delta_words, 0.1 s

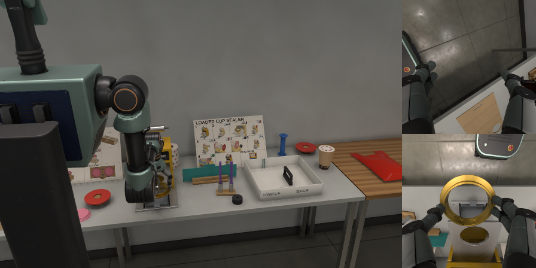R -220 816 1230, 1 100 4, -98 2 -18, 84, tips 0 -53 145, 12 48 147, -12 48 146. L -947 839 930, -40 91 -9, -89 -36 29, 122, tips 0 70 145, 12 -68 147, -12 -69 147. Base. Camera 1760, -1 42 91, 100 3 0

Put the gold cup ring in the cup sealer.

R left 13 up 9 away 54 tipnear 1 close 15t500536495i500472497m500472497 L away 1 tipaway 0 close 1t500499500i500500500m500500500 B500500500
